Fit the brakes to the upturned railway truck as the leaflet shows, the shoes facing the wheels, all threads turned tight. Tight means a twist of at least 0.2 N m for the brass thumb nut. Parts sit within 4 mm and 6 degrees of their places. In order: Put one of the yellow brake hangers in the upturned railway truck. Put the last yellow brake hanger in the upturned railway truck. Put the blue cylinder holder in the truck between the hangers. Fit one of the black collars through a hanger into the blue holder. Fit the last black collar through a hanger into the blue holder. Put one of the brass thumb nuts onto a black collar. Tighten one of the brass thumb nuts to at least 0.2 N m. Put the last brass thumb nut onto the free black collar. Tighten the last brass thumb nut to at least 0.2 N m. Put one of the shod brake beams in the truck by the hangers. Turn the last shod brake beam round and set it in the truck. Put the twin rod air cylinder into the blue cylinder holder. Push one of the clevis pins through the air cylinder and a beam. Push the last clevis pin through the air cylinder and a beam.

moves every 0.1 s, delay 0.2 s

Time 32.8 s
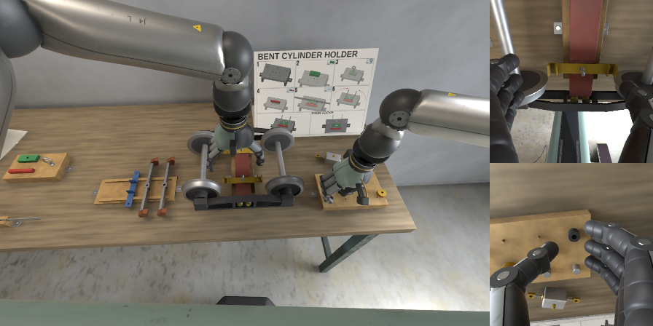C554 R567652332495600500400495495028t500476645i523522646m500522646r477522646e625554290 L491627343499600503600501503108t500564645i523438647m500438647r477438647e426527319 E501554

L438499500498466501500t500494500i500511500m500510500r500511500e458496482
L438500499498466501500t500492500i500511500m500511500r500511500e459496479
L439499498499465501500t500491500i500512500m500511500r500511500e458501477
L438500498499465500500t500491500i500505500m500510500r500505500e458507475
L438500499499466500500t500491500i500505500m500505500r500505500e461509474
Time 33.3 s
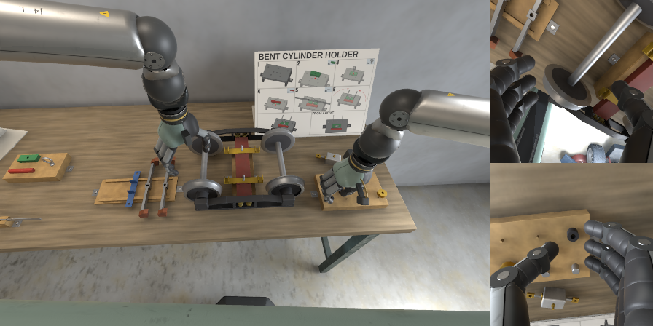C555 R567652332495600500400495495028t500476645i523522646m500522646r477522646e626554290 L458625343498600500578502562083t500555645i523455647m500454647r477454646e401525309 E501554

L438503499499466500500t500490500i500504500m500504500r500505500e465511474
L439509499499466501500t500490500e469513475
L446521499499470500500t500498500i500503500m500504500e477517481
L455536499499475500500t500488498i500508499m500508499r500508499e483524488
L469544499500483501500t500498500i500501500m500501500r500501500e490528496
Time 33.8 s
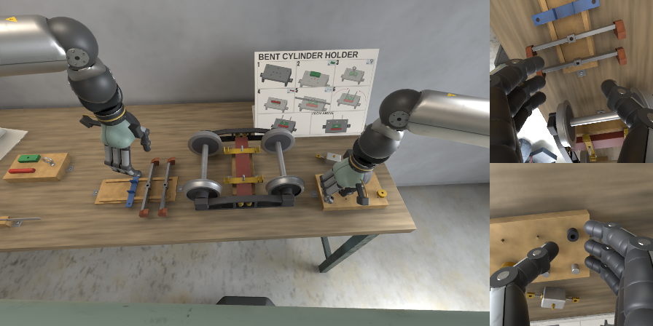C554 R567652332495600500400495495028t500476645i523522646m500522646r477522646e626554290 L425627343499600497524503597061t500542645i523463647m500463647r477463646e379530294 E501554

L483547499500490501500t500495500i500501500m500501500r500501500e497526503
L493539499t500501500i500497500m500496500r500497500e503518507
L499527499501499500500i500498500r500498500
L501515499t500501500
L501505498m500499500
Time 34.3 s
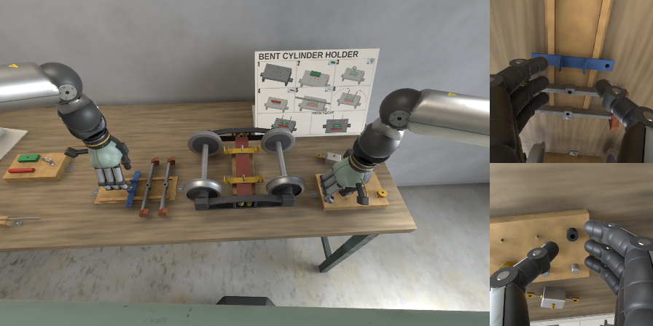C555 R567652332495600500400495495028t500476645i523522646m500522646r477522646e626554290 L411648343500600495495505600051t500536645i523466646m500467647r477466646e375542291 E501554

L500500498
hold
hold
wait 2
L502499499
hold
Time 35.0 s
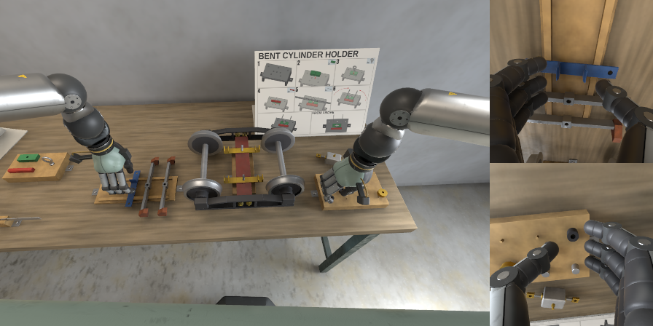C555 R567651332495600500400495495028t500476645i523522646m500522646r477522646e626554290 L410652343500600496495504600055t500537645i523465646m500464646r477465646e374544292 E501554

hold
hold
L500506499
L499514499t500498500i500501500m500502500r500501500
L499516499t500495500i500505500m500505500r500505500
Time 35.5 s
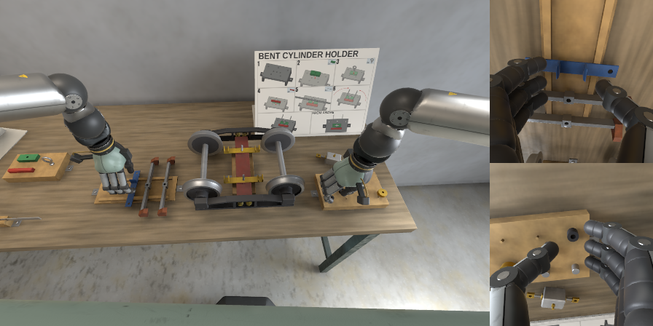C555 R567651332495600500400495495028t500476645i523522646m500522646r477522646e626554290 L411652343500600496495504600055t500537645i523465646m500464646r477465646e375544292 E501554

L499514499501501501500t500492500i500508500m500508500r500508500
L500508499t500489500i500511500m500510500r500511500
L501502498500500500500t500488500i500511500m500511500r500511500
Lt500493498i500503499m500503499r500503499
L500499499t500485495i500505498m500507498r500505498
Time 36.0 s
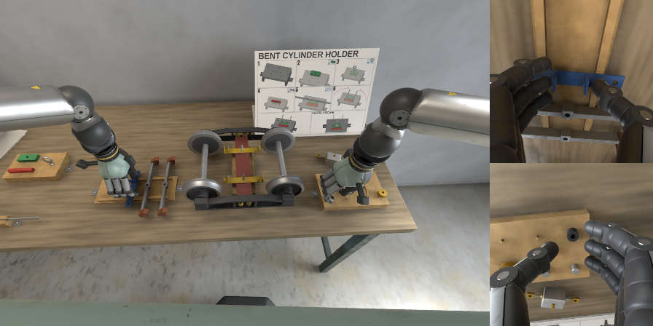C555 R567651332495600500400495495028t500476645i523522646m500522646r477522646e626554290 L411659343500600497496503600041t500530645i523472646m500471647r477472646e376547293 E501554

Lt500475489i500510496m500515495r500509496
Lt500474489i500511497m500518495r500511497
Lt500475489i500512497m500525493r500512497
Lt500479491m500530491
L500499498t500481492m500532491r500505499
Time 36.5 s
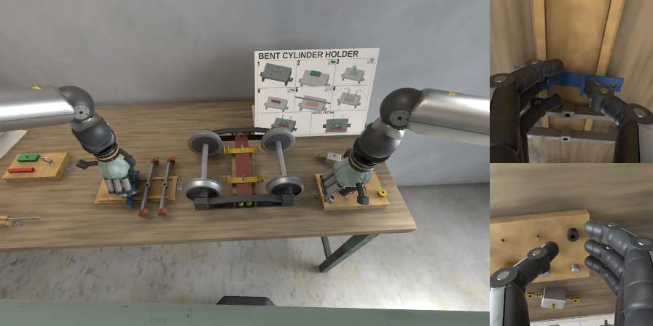C555 R567651332495600500400495495028t500476645i523522646m500522646r477522646e626554290 L411659343500600496496504600033t500519642i523485643m500468647r477484643e376547294 E501554

L500492498t500483493i500501500m500529493r500501500
L501481499t500485495i500499501m500525494r500499501
L503467500t500488496i500497501m500524494r500497501
L506456500t500490497i500497502m500524495r500497502
L516450501t500491497i500497501m500522495r500497501e503477500
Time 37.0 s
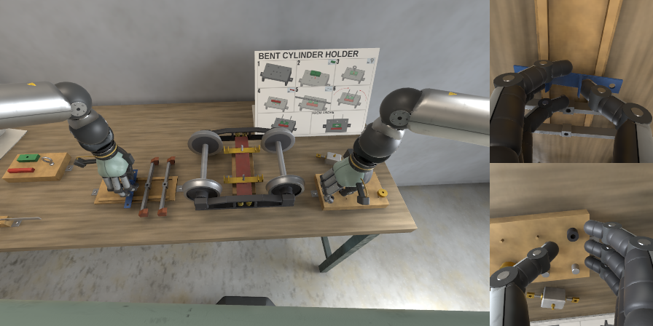C555 R567651332495600500400495495028t500476645i523522646m500522646r477522646e626554290 L411656343500600496496504600033t500517642i523492642m500466648r477492642e375546292 E501554

L526449502t500493498i500497502r500497502e510475507
L537456504t500494498i500497501m500520495r500497501e517479515
L547465505t500495498i500497501m500518496r500497501e525481522
L554478506t500495498i500497500r500497500e534478527
L558487507i500498501m500520495r500498501e540483530
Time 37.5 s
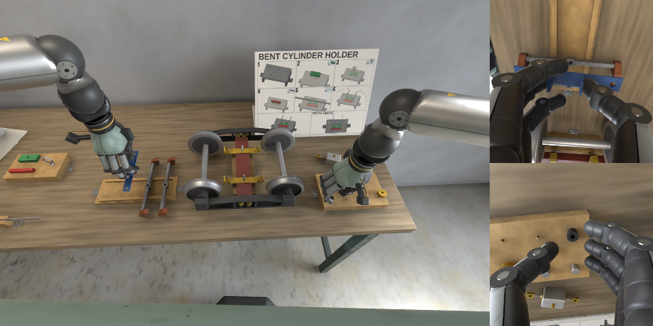C554 R567652332495600500400495495028t500476645i523522646m500522646r477522646e626554291 L421632345500600497496503600034t500520644i523487644m500468648r477487644e377535293 E501554

L559494507t500491498i500500501m500520495r500500501e542491530
L560498507500500499500t500488497i500502500m500521495r500502500e543498529
L558499506t500486496e544500526
L559499506t500487496m500517496e547501524
L558499506t500489497i500499500m500516496r500499500
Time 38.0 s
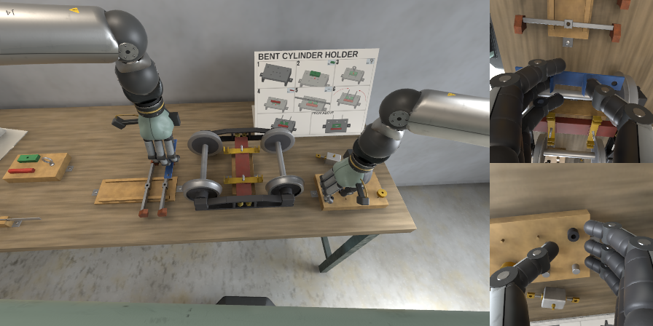C555 R567652332495600500400495495028t500476645i523522646m500522646r477522646e626554290 L455625349500600496496504600034t500523645i523486645m500471648r477486645e402528311 E501554

L558499506t500492498m500515496
L559499507t500494498i500498500r500498500
L556501506i500498501m500514497r500498501
L545511505t500494499r500498501
L529521503t500493498i500499500m500516495
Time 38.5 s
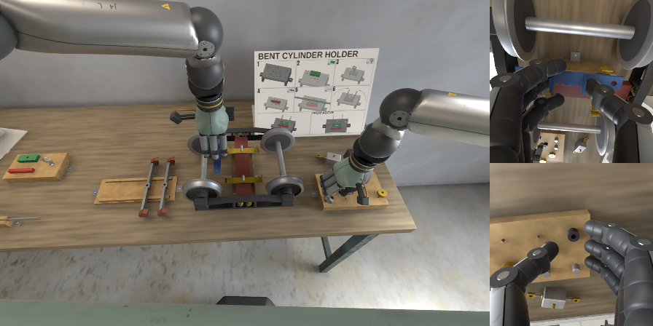C555 R567652332495600500400495495028t500476645i523522646m500522646r477522646e626554290 L484625352500600496496504600034t500523645i523485645m500471648r477485645e424529319 E501554

L513522501t500492498
L502517499m500513497
L498509499m500513497
L498502499t500491497m500515496r500500499
hold
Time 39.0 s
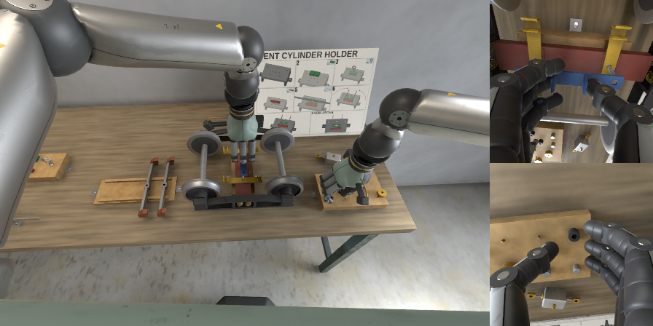C555 R567652331495600500400495495028t500476645i523522646m500522646r477522646e625554290 L498634354500600496496504600034t500524645i523484645m500472647r477484646e438536322 E501554

Lt500490497
Lt500489497i500501500m500516496r500501500
Lt500488497i500502500m500517496r500502500
L497499499t500488496m500517495
L497499498
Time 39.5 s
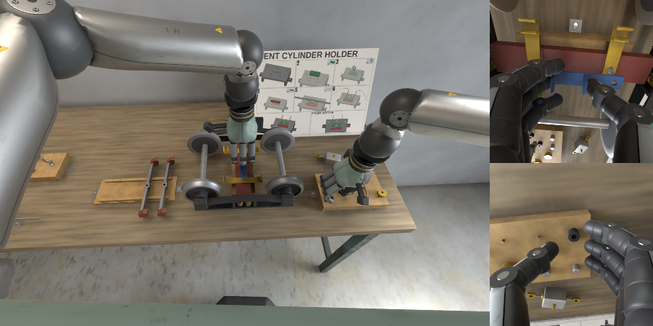C555 R567652332495600500400495495028t500476645i523522646m500522646r477522646e625554290 L498635354500600497496503600034t500524645i523484645m500472647r477484645e438536322 E501554

Lt500490497i500499500m500515496r500499500
Lt500492497m500514496
Lt500492498
Lt500493498
L498500500t500491497m500517495
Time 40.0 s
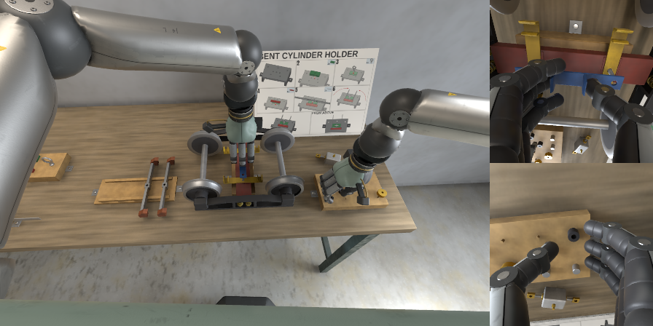C555 R567652331495600500400495494028t500476645i523522646m500522646r477522646e625554290 L498635354500600497496503600034t500524645i523485645m500472648r477485645e437536322 E501554

L498501502499500498500t500489497i500501500r500501500
L498503502498500497500
L499504501
L499505499e506502501
L499505498t500490497m500515496
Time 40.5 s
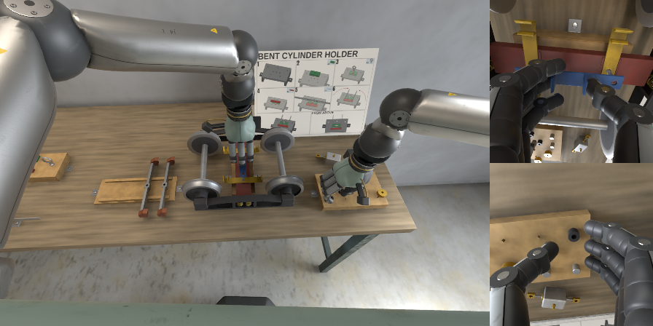C555 R567652331495600500400495495028t500476645i523522646m500522646r477522646e625554290 L498636355503600495496505600034t500524645i523485645m500472647r477485645e436537322 E501554

L499505499
L499505499t500491497i500499500m500514496r500499500
L499504499
L498504499m500515496
L498505499m500517496
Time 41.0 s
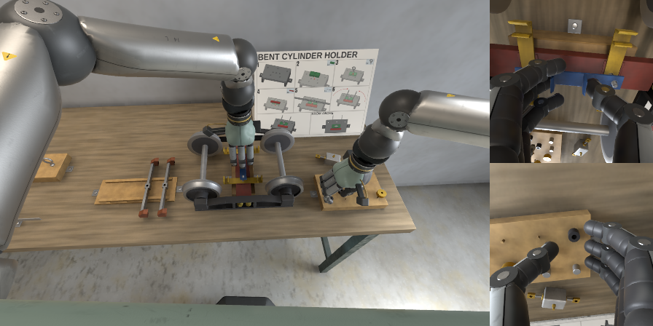C555 R567652331495600500400495495028t500476645i523522646m500522646r477522646e625554290 L498640355503600495496505600034t500524645i523485645m500472647r477485645e437539322 E501554

L499505498t500490497i500501500
L499505498t500489497m500518495r500501500
L499505499
hold
Lt500490497m500515496
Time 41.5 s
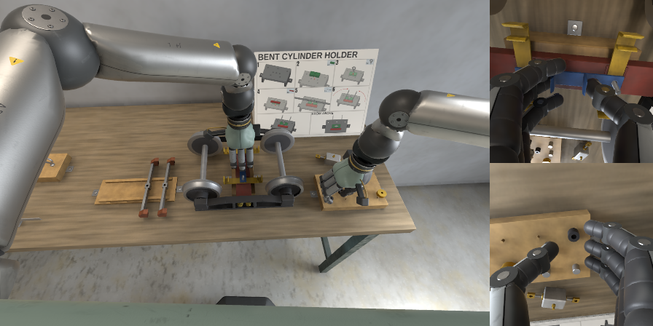C555 R567652331495600500400495494028t500476645i523522646m500522646r477522646e625554290 L498643355503600495496505600034t500524645i523485645m500472647r477485645e437541323 E501554

hold
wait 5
R497507500 Lt500494499m500510498
R496515501t500501500i500499500m500499500r500499500 Lt500499500m500502500
R496517500t500505500i500496500m500496500r500496500 L499499499t500501500m500499500
R498514500t500508500i500492500m500492500r500492500 Li500499500r500499500
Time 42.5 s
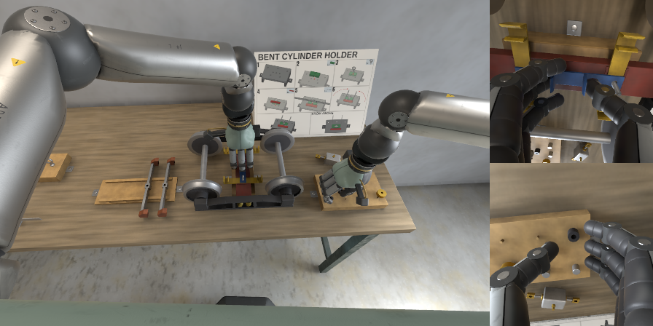C555 R567654332495600500400495495028t500476645i523522646m500522646r477522646e625555291 L498644355503600495496505600034t500524645i523485645m500471647r477485645e438541323 E501554

R499508499t500510500i500490500m500490500r500490500 Lt500501500i500498500r500498500
Rt500502500i500499500m500499500r500499500 Lt500501500m500500499
Rt500506498i500498499m500498499r500498499 Lt500504499i500496500m500497499r500496500
Ri500499499m500498499r500499499 L499497499t500508499i500489501m500493499r500489501
R499500499t500506498 L499490499t500509499i500486501r500486501
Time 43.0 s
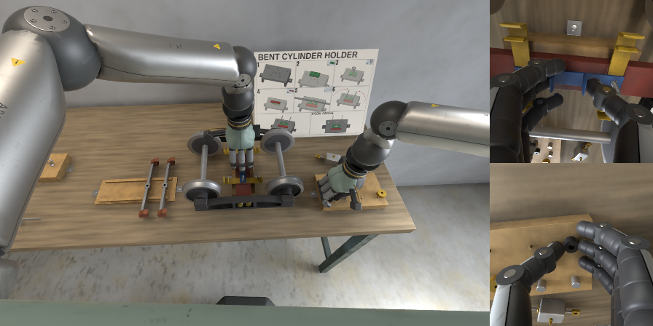C555 R566660332495600500400495494014t500484645i523514646m500515647r477514646e624558292 L498644355503600495496505600038t500525645i523484645m500469647r477484645e438541323 E501554

Rt500503499 L496483499500499500500t500498500i500496501m500503500r500496502
Rt500501500 L482484496499491500500t500496500m500509500
Rt500499501i500501501r500501501 L466489493499481500500m500512500
L451495492499472500500t500496500m500505500
L442500491498466500500m500504499
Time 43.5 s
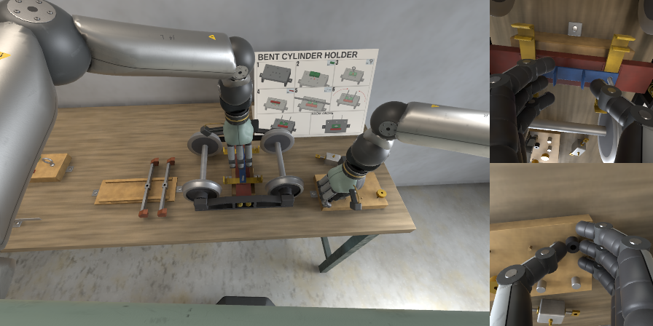C555 R566660332495600500400495494012t500486644i523514645m500516646r477514645e623558292 L495638355503600495490506599044t500529645i523475646m500468647r477474647e433538322 E501554

Rt500501500i500499500r500499500 L440502490498464500500t500497499i500501500m500501499r500502499
Rt500503499 L440502489498465500500t500499500i500500501m500502500r500500499e447505480
Rm500497499 L441502489498465500500
Rt500504498i500499499m500496499r500499499 L440501489498464499500r500499500
R499500499t500503499 L440501489499464499500
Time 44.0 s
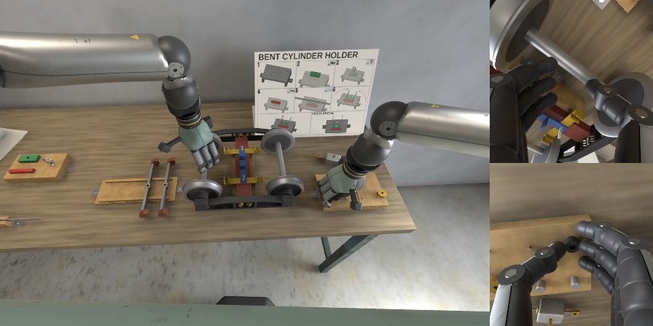C555 R567660332495600500400495494013t500485644i523514646m500516646r477514646e624558292 L466638350506600495436508576032t500525644i523476646m500475646r477477646e404541315 E501554

Rt500501500m500497499 L439502490499465499500i500500499
L441506490499466499500e462508465
Ri500501501r500501501 L446513490499468499500e468508467
Ri500500501r500500501 L461524493499476500500
L478533496499487500500
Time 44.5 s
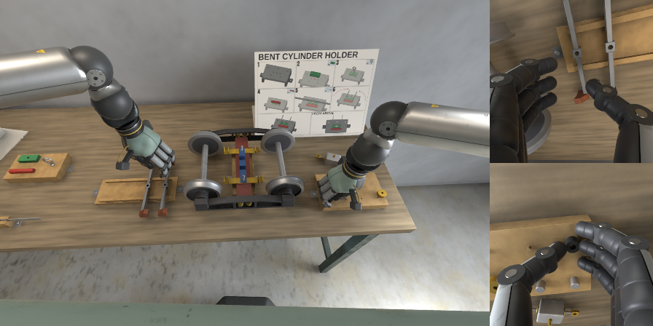C554 R566660332495600500400495494013t500486644i523513645m500516646r477513645e624558292 L434640346511599498403511520032t500525645i523476646m500476647r477476646e378545296 E501554

L492530498500495500500
L499520498
L501509499
Rt500502499m500496499
Rt500503499i500499499r500499499
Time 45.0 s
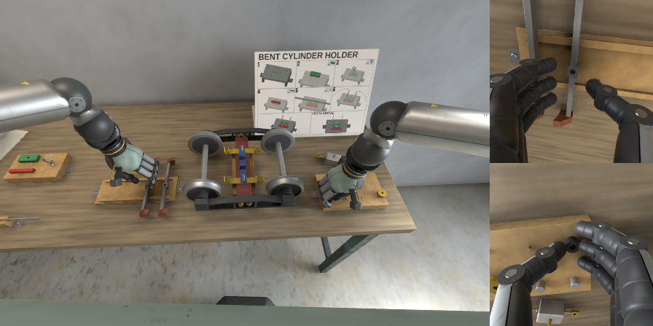C555 R566660332495600500400495495013t500486644i523513646m500516646r477513646e624558292 L423654344512599500401512495032t500525645i523476646m500476647r477476646e373552290 E501554

Rt500504499
Rt500503499
hold
Rt500504499m500495499 L501499499
L502499499
hold
Ri500499500r500499500
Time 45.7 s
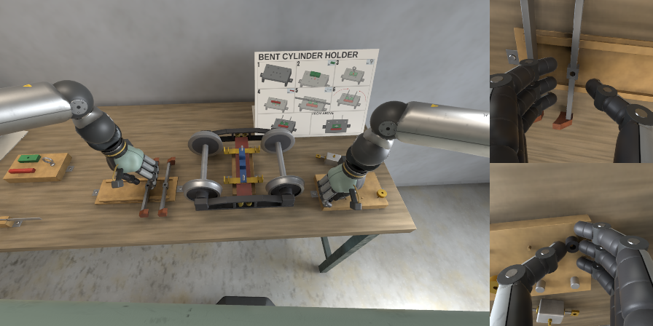C554 R566660332495600500400495494012t500486644i523512645m500516647r477512645e624558292 L423654344512599500401512496032t500525645i523476646m500476647r477476646e373552290 E501554

hold
Rm500494498
R500495499
R500486499
R498472500500501500500t500502499i500501500m500495498r500501500
R494458501t500501500i500502501m500496499r500502501e499478502
R485451507500502500500e490465511
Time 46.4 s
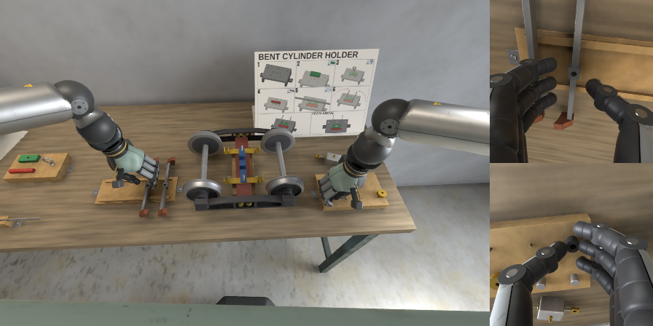C555 R566657332495600500400495495012t500486644i523511645m500516647r477511645e625557292 L423654344512599500401512496032t500525645i523476646m500476647r477476646e373552290 E501554

R472452514500503500500e475452522
R460462520499504500500e463458530
R451476526499505500500e455476534
R447489528500506500500e450492535
R445496529500506500500e445499534
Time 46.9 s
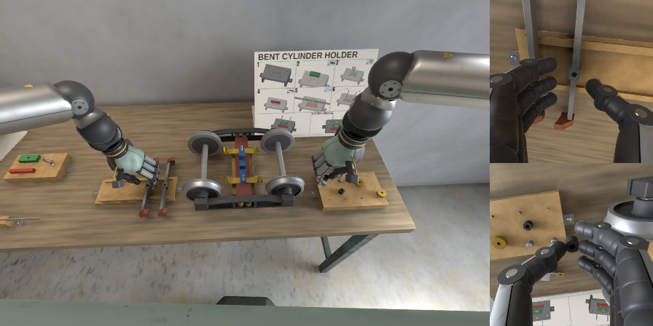C554 R555635339495600501400495499012t500485645i523513646m500515647r477513646e616538299 L423654344512599500401512496032t500525645i523476646m500476647r477476646e373552291 E501554

R445498529500506500500
R445498528501506500500
R446499528501506500500t500503499i500499500r500499500
R446499529501506501500t500504499m500496499
R448499528501506501500t500505498m500495498
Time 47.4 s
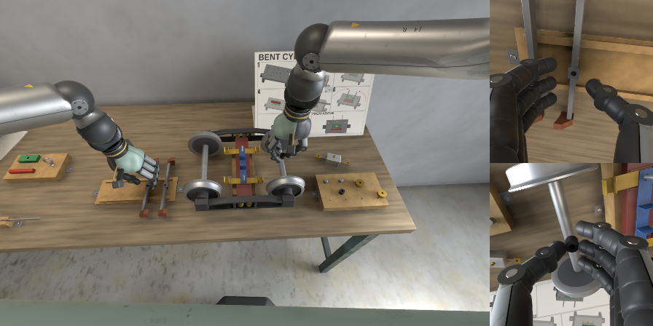C555 R525632354495600500401495511012t500485645i523513646m500515647r477513646e587537315 L423655344512599500401512496032t500525645i523476646m500476647r477476646e373552290 E501554

R453500525501505500500i500499499r500499499
R467504517501503500500t500505498i500498499m500494498r500499499e453506502
R485512508e476509501
R499512502r500499500e493509501
R504506499t500502499i500501500m500495498r500500501e498504500
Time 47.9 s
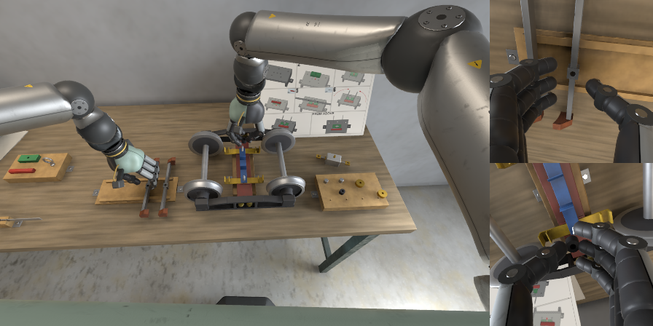C555 R499633368495600500402495520011t500486644i523511646m500515647r477511645e557540320 L423655344512599500401512496032t500525645i523476646m500476647r477476646e374552290 E501554

R503501498t500501500i500502501m500495499r500501501
hold
hold
hold
hold
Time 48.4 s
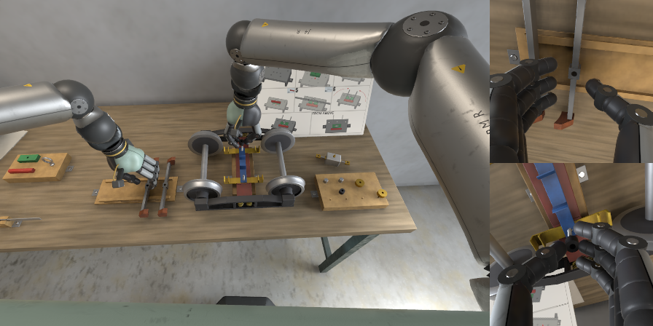C555 R498636369495600501402495521012t500485645i523512646m500515647r477512646e555542321 L423654344512599500401512496032t500525645i523476646m500476647r477476646e373552290 E501554

R502501499
R503504499500501501500
R503505499
R502505499500500501500
R501505499
